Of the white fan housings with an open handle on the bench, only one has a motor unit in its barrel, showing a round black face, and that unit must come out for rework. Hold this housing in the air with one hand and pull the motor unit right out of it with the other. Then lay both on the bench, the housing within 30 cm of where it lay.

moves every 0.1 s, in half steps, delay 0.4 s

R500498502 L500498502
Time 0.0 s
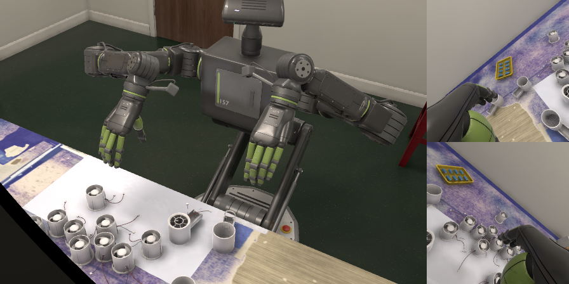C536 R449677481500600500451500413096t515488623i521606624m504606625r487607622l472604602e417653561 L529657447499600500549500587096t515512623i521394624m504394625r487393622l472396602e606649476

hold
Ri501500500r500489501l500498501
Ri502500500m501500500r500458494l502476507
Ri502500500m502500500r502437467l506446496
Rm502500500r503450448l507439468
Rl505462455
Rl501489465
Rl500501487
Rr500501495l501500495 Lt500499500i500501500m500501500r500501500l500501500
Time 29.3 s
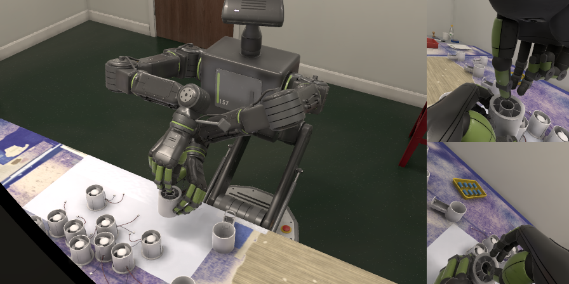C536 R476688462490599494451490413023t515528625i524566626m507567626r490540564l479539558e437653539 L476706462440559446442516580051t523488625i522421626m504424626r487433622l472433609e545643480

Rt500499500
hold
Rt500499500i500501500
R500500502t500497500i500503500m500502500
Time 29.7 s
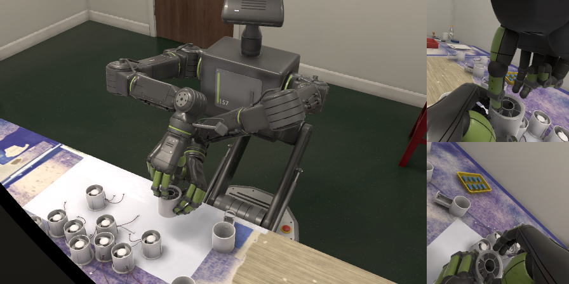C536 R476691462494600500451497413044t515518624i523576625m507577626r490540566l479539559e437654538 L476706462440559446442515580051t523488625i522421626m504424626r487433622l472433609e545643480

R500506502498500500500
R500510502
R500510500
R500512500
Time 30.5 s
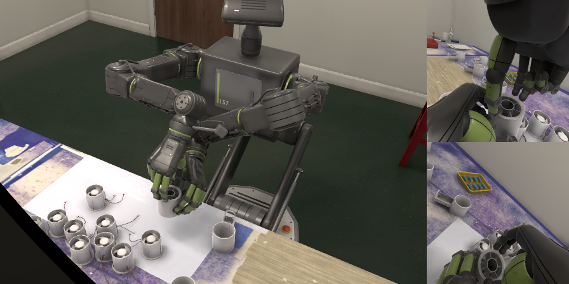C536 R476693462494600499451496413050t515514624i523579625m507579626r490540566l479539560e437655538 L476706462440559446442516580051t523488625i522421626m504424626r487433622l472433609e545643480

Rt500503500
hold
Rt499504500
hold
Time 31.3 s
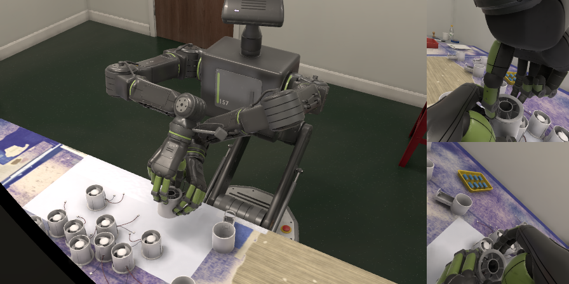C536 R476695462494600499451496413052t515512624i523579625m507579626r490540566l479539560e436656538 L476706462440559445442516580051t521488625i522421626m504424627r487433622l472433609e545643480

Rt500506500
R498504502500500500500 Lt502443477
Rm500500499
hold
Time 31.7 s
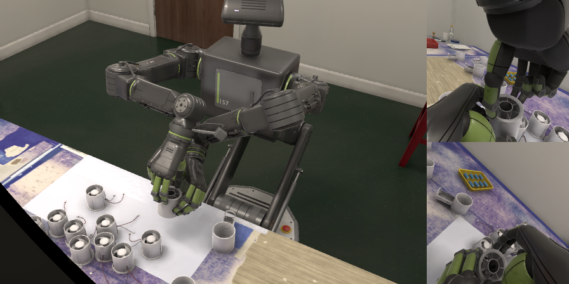C536 R476695462494600501451498413052t515513624i523579625m507580626r490540566l479539560e437656538 L476706462440559445442516580051t521489625i522421626m504424627r487433622l472433609e545643480

Ri500499500m499498499
Rt500506500i500495500m500495500
hold
Rt500505500i500501500m500501500
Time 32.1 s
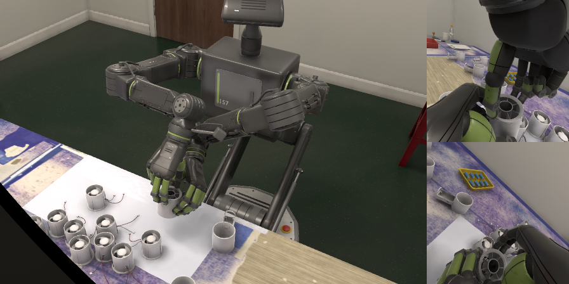C536 R476695462495600502451499413051t515513624i523579625m507580625r490540566l479539560e437656538 L476706462440559445442516580051t521489625i522421626m504424627r487434622l472433609e545643480

Ri500502500
Rm500502500
Rt500502500i500499500m500499500 Lt503443477
Rt501522497i499489499m500490498r500500498l500501499
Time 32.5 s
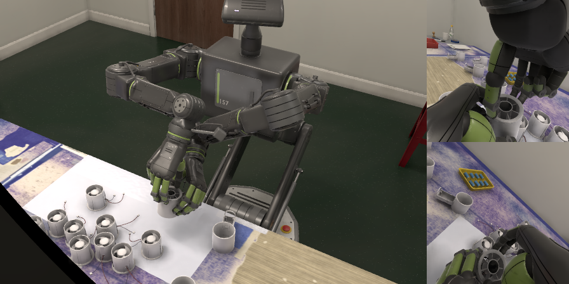C536 R476695462495600502451499413050t515513624i524577625m506578625r490540566l479539560e437656538 L476706462440559445442516580051t521489625i522422626m504424627r487434622l472433609e545643480

Rt503540489i498480496m500481495r500500497l501500497
Rt505550481i498475494m499477492r500500497l501500497
Ri498477494r500500497l501500497
Rt505551478i497474493m499476492r500500497l501500497
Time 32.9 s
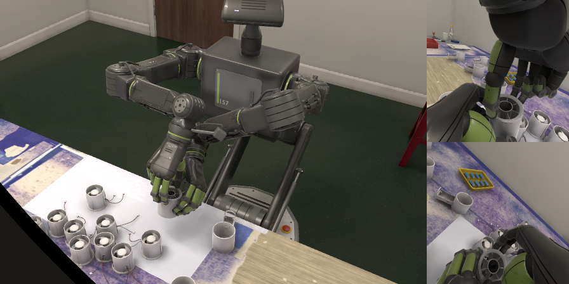C536 R476695462495600502451499413051t515513624i524578625m506579625r490540566l479539560e437656538 L476706462440559445442516580051t522489625i522422626m504424627r487434622l472433609e545643480

Rr500500497
Rr500500497l500500498
Rt506551478r500501497l500500498
hold
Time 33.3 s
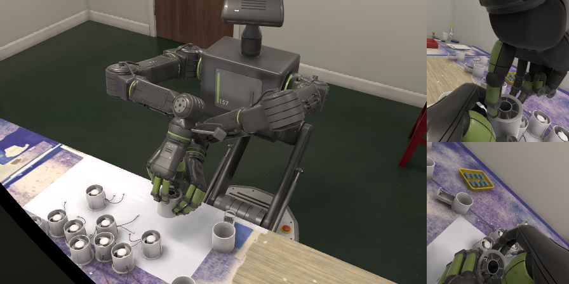C536 R476695462495600502451499413044t515516625i524574625m506575624r490540562l479539556e437656538 L476706462440559445442516580051t523489625i522422626m504425627r487435621l472433609e545643480

Rl500501498
Rr499501499
hold
hold
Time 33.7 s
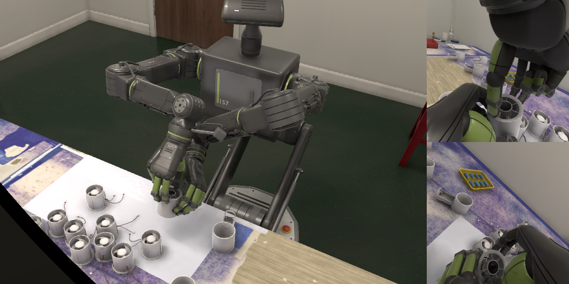C536 R476695462495600502451499413043t515516625i523574625m505574625r491540558l479539553e437656538 L476706462440559445442516580051t523489625i522422626m504425627r487435621l472433609e545643481

R500494504r500501499l500501499
R500482504
R502474504
R502472504
R502470504
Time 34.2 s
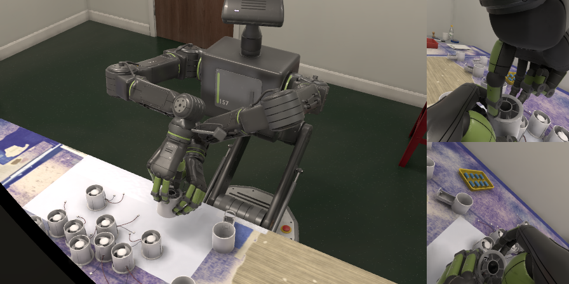C536 R476695462495600501451499413043t515516625i523574625m505574625r490541557l479540552e437656538 L476706462440559445442516580051t523489625i522422626m504425627r487435621l472433609e545643480

R502468504
R502472502
hold
hold
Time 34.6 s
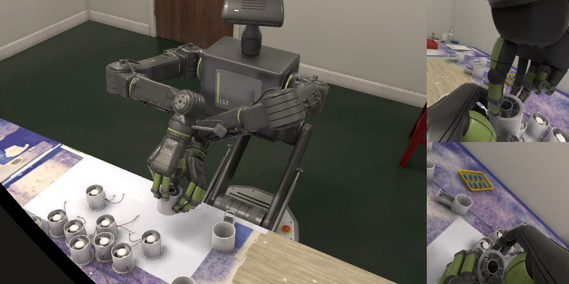C536 R476692462495600502451499413043t514517625i523575626m505575625r490542556l478541551e437655538 L476704462439557445442516580050t525489625i522422626m504425627r487436621l472433609e545642481

Lt496443477r500502500
hold
hold
R502474504
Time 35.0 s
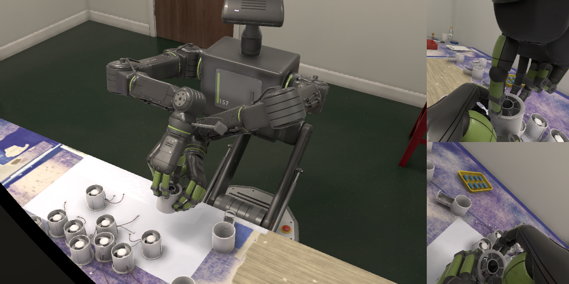C536 R476690462495600502451499413043t514518625i524575626m505576625r490542556l478541551e438654538 L476703462439557445442516580050t527489624i523422626m504426627r488437621l472433609e545642481

R504466504 Lt495443477
R504464504 Lm500520493r501504499
R504468504
Rt502516492i499483494m500488496r500501499l500501500
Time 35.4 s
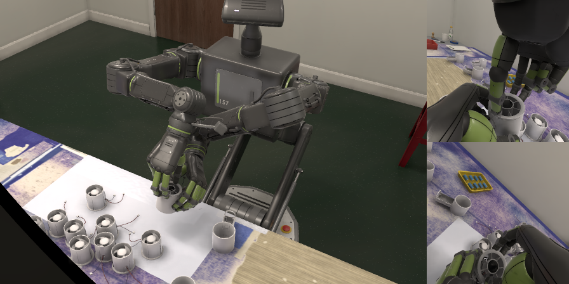C536 R476690462495600502451499413043t514518625i524575626m505576625r490542556l478541551e438654538 L476703462439557445442516580050t527489624i523422626m504426627r487437621l472433609e546642481

Rt497477511i502508503m501511507r500500502l500500502
Rt497481511i501504503m501508508r500498510l501498509
Rt497485508i500502502m501505506
Rt499498503i500498501m500498502
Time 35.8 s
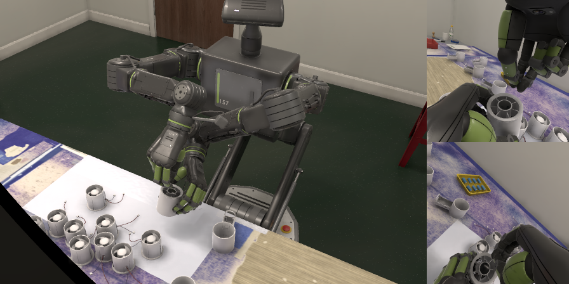C536 R476686463495600501451499413000t518553613i522559622m505554618r490542556l478541551e438652538 L476706462440558445442516580050t525489625i522422626m504426627r487437621l472433609e545643480

Rt500504501i500496500m500495500
Rt500504500i500496500m500495500 Lt498443477
Rt500505500i500495500m500495500
Rt500504500i500495500m500495500
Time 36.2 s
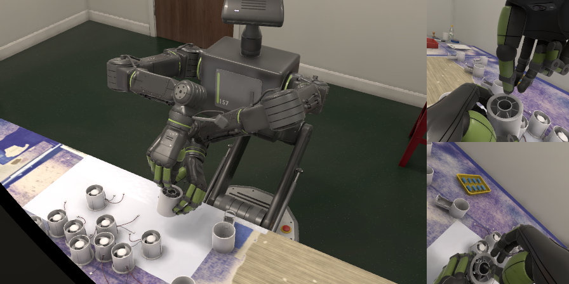C536 R476686462495600501451499413009t515537623i524563625m506560625r490541562l479540556e438652538 L476706462440559446442516580050t525489625i522422626m504426627r487437621l472433609e545643480

Ri500495500
Ri500495500
Rt501512496i499495498m499494497r500500499l500500499
Rt504530485i497487493m498485491r500500497l500500498
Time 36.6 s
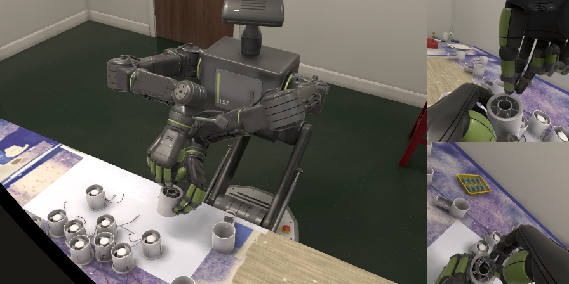C536 R476686462495600502451499413000t515540624i524558625m506554625r490540566l479539560e438652538 L476706462440559446442516580050t525489625i522422626m504426627r487437621l472433609e545643480

Rt504533482i496486493m498484490l501500497
R502500502500494502500t503526486i497490495m499488492l501500498 Lt499443477
R504502500498482506500t501504496i500503499m499503498r500500501l500500501
R504506500496474508500t500478501i502519501m500522501r500500502
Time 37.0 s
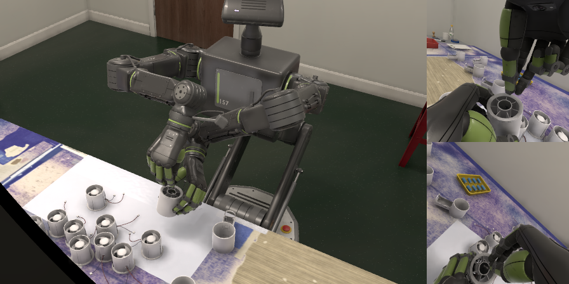C536 R476686462495600502451499413000t515543625i524552625m506551626r490540566l479539559e438652538 L476706462440559446442516580050t525489625i522422626m504426627r487437621l472433609e545643480

R504508500496470510500t500468502i503523501m501526502r500500502
R504508500498468510500i501519501m500521502r500500502l500500501
R506508500498466510500t500486500m500509500l500500501
R506508500498466510500i499502500
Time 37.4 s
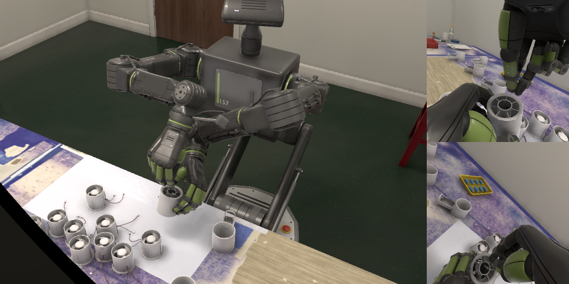C536 R477686462494600501454498411000t515548623i523553625m505549624r490540563l479539557e437652539 L476706462440559446442516580050t526489625i522422626m504426627r487437621l472433609e545643480

R504508500496468510500t500499500
R504508500496470508500m501500500
R504506500498474508500
R504504502498482506500i499500500
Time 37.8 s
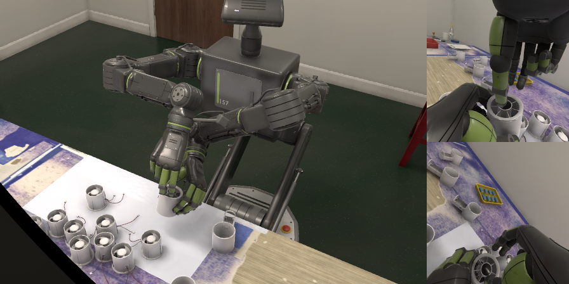C536 R477688462486599497476494403042t515519624i525576626m505575626r490540566l479539559e434654541 L476706462440559446442516580050t526489625i522422626m504426627r487437621l472433609e545643480

Rt500501500
R500498502500498500500
hold
hold
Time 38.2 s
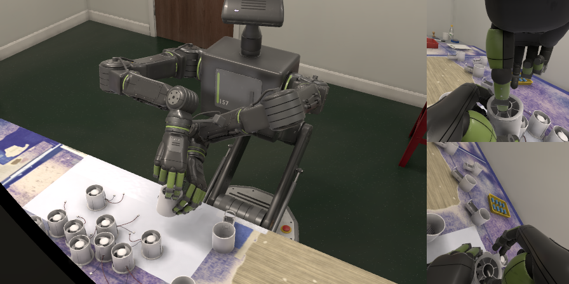C536 R478690461480598490503491400045t515517624i524577626m506577625r490540566l479539559e431655542 L476706462440559446442516580050t526489625i522422626m504426627r487437621l472433609e545643480

R500504498502500500500
R500508496
R500512496
R498514498
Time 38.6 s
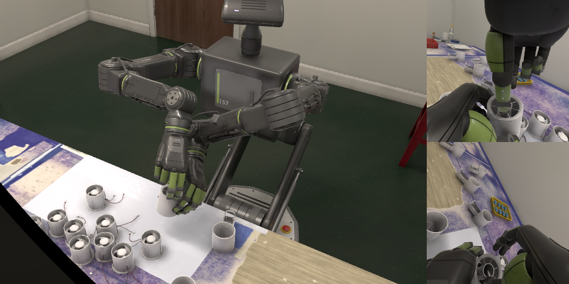C536 R478691461480597489507490401045t515517624i523577626m506577625r490540566l479539559e430656543 L476706462440559446442516580050t526489625i522422626m504426627r487437621l472433609e545643480

R498516500
R496514502
R496512502500502502500
R498508500 Lt500443477r500504499
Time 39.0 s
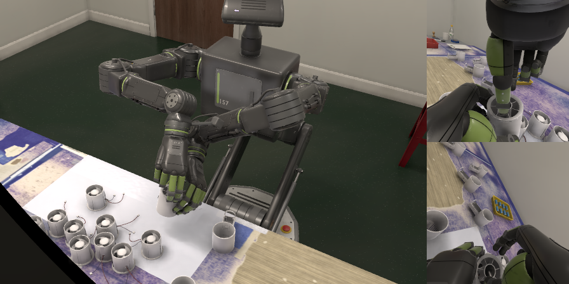C536 R478693460480597490507491401044t515517624i523577626m506577625r490540566l479539559e431657542 L476706462440559446442516580050t526489625i522422626m504426627r487437621l472433609e545643480

R500506500500500500500 L502490502
Rt500500501
Rt500500501 Lr500502499
hold
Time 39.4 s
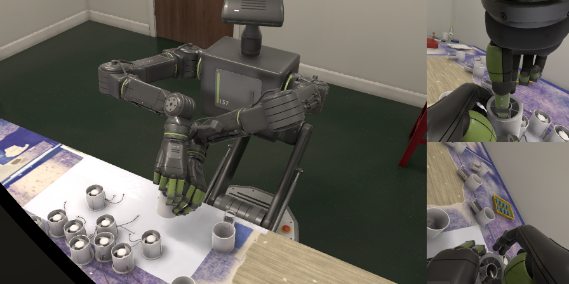C536 R477695460480597490506491401044t515517624i523577626m506577625r490540566l479539559e431658542 L476707462440559446442516580050t525489625i522422626m503426627r487437621l472433609e545643480

hold
Lt501443477r501504499
R498508502
R496514500
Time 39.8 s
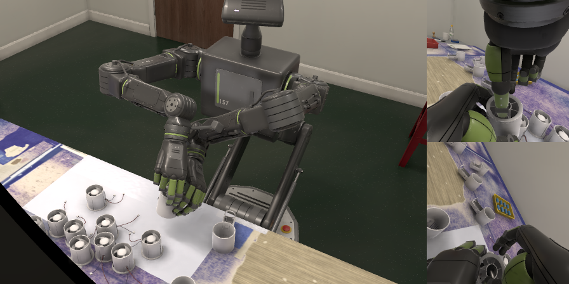C536 R477695460480597491506492401044t515517624i523577626m506577625r490540566l479539559e431658542 L476707462440559446442516580050t525489625i522422626m503426627r487437621l472433609e545643480

R494520500 Lr500503499
R494524500
R494524500
Lt503443477r501502499
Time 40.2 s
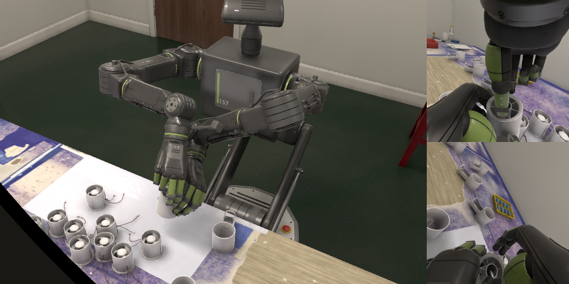C536 R477695460480597491506492401044t515518624i523577626m506577625r490540566l479539559e431658542 L476707462440559446442516580050t525489625i522422626m503426627r487437621l472433609e545643480

Lt498443477
hold
Rt499502501 Lr501506498
hold
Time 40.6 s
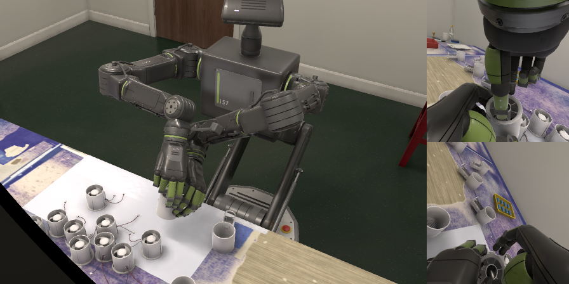C536 R477696460480598491506492401046t515516624i523577626m506577625r490540566l479539559e431659542 L476708462441560446442516580050t524489625i522422626m503425627r486437621l472433609e544644480

Rt499504501 Lt504443477
Rt498504500
Rt498505500
Lt505443477
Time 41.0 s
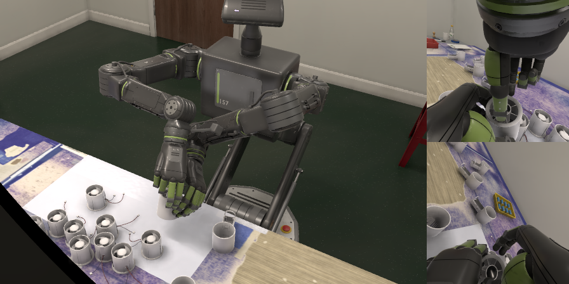C536 R477697460480598491506492400047t516515625i523577626m506577625r490540566l479539559e431659542 L476707462441560446442516580050t519489625i522422626m503424627r486435622l472433609e544644480

hold
Rt499505500
Lt505443477
hold
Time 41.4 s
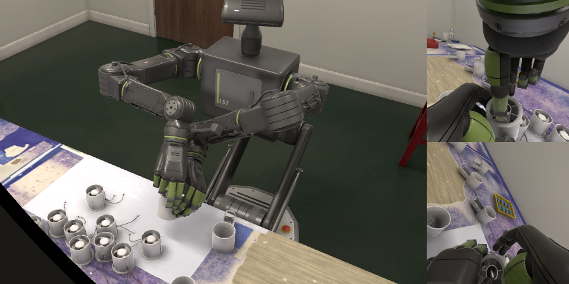C536 R477697460480598491506492400046t516515625i523577626m506577625r490540566l479539559e431659542 L476707462441560446442516580050t519489625i522422626m503424627r486435622l472433609e544644480

Rt499505500
R494514500498502502500t499506499 Lt501443477
R490514498496514498500
R488512494492528496500
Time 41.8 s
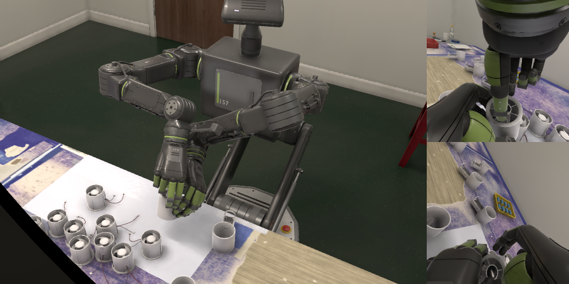C536 R477697460480598491506492400046t515516625i523577626m506577625r490540566l479539559e431659542 L476707462441560446442516580050t520489625i522422626m503425627r486435622l472433609e544644480

R486512496492534496500
R488510498492528496500t499508500
R494512498496504500500t499509500
R500512498502478506500
